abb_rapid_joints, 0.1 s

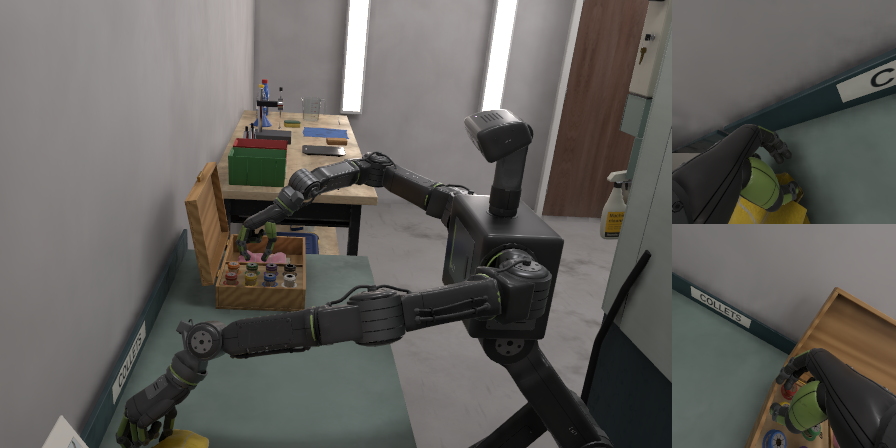R joints 102 52 -97 101 -109 56 -121, 576 -195 159, 6 21 -98, 100 2 7, 26, tips 15 26 124, 24 67 125, 6 67 125, -10 40 66, -22 39 59. L joints 91 25 -116 35 -94 46 -135, 728 346 26, 1 1 -100, -92 -40 -1, 32, tips 15 -23 124, 24 -70 125, 6 -70 125, -10 -40 66, -22 -39 59. Torso joints 394. Base. Camera 494 1246 792, -8 -93 -35, -100 6 7
T_ROB_R: MoveAbsJ [101.5,52.3,-96.7,100.9,-108.9,56.2,-121.4], vmax, fine, tool0;
T_ROB_R: g_MoveTo 26.0;
T_ROB_R: Set_thumb [15.2,26.2,124.0];
T_ROB_R: Set_index [23.7,67.4,125.3];
T_ROB_R: Set_middle [6.1,67.1,125.1];
T_ROB_R: Set_ring [-10.0,40.1,65.9];
T_ROB_R: Set_little [-21.6,38.7,59.3];
T_ROB_L: MoveAbsJ [90.6,24.6,-116.5,35.0,-94.2,45.5,-135.4], vmax, fine, tool0;
T_ROB_L: g_MoveTo 32.2;
T_ROB_L: Set_thumb [15.1,-23.1,124.0];
T_ROB_L: Set_index [23.9,-70.2,125.5];
T_ROB_L: Set_middle [6.5,-70.4,125.2];
T_ROB_L: Set_ring [-9.6,-39.9,66.3];
T_ROB_L: Set_little [-21.5,-39.1,59.5];
Set_torso [394.4];
Set_base [0.0,0.0,0.0];

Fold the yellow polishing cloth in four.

T_ROB_R: g_MoveTo 25.8;
T_ROB_R: Set_thumb [15.2,26.4,124.0];
T_ROB_R: Set_index [23.7,67.3,125.3];
T_ROB_R: Set_middle [6.2,67.7,124.7];
T_ROB_R: Set_ring [-10.0,40.0,65.6];
T_ROB_R: Set_little [-20.9,39.5,58.7];
T_ROB_L: MoveAbsJ [90.2,24.6,-116.5,34.7,-94.3,45.1,-135.3], vmax, fine, tool0;
T_ROB_L: Set_thumb [15.2,-23.0,124.0];
T_ROB_L: Set_index [23.8,-70.2,125.5];
T_ROB_L: Set_middle [6.5,-70.5,125.1];
T_ROB_L: Set_ring [-9.7,-40.0,65.6];
T_ROB_L: Set_little [-21.4,-39.0,59.5];
